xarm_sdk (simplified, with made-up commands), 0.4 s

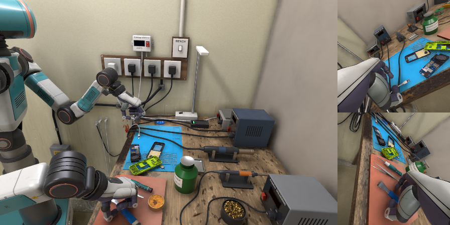R 429 -544 11, 7 -16 -98, 90 43 -1, 12, tips 16 26 104, 17 71 105, 6 35 85, -9 29 74, -18 31 65. L 537 -158 81, -3 -11 -99, -95 31 0, 7, tips 17 -29 104, 18 -66 105, 7 -36 87, -9 -31 78, -18 -32 70. Camera 410 -900 482, 34 83 -43, 93 -36 4
right.set_servo_cartesian([428.7, -544.1, 10.9, -179.6, 10.0, 115.5])
right.set_gripper_position(109)
right.move_thumb(16.2, 26.1, 103.9)
right.move_index(17.2, 71.0, 104.8)
right.move_middle(6.3, 35.2, 84.6)
right.move_ring(-8.6, 29.3, 74.2)
right.move_little(-17.7, 31.5, 65.2)
left.set_servo_cartesian([537.2, -158.3, 81.4, -179.7, -6.3, -108.2])
left.set_gripper_position(59)
left.move_thumb(17.3, -29.5, 103.9)
left.move_index(18.0, -66.0, 105.0)
left.move_middle(6.6, -36.0, 87.1)
left.move_ring(-8.6, -31.5, 78.1)
left.move_little(-18.2, -32.0, 70.3)

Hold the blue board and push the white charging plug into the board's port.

right.set_servo_cartesian([429.0, -544.1, 20.4, -179.7, 9.9, 115.4])
right.set_gripper_position(172)
right.move_thumb(16.9, 21.5, 104.3)
right.move_index(16.9, 74.0, 105.1)
right.move_middle(6.3, 36.2, 86.6)
right.move_ring(-8.4, 31.5, 78.0)
right.move_little(-17.7, 32.7, 70.6)
left.set_servo_cartesian([537.7, -158.5, 81.3, -179.7, -6.3, -108.2])
left.move_thumb(17.3, -29.9, 104.1)
left.move_index(17.8, -66.8, 105.1)
left.move_middle(6.6, -36.0, 87.2)
left.move_ring(-8.7, -31.4, 78.1)
left.move_little(-17.6, -32.2, 70.7)
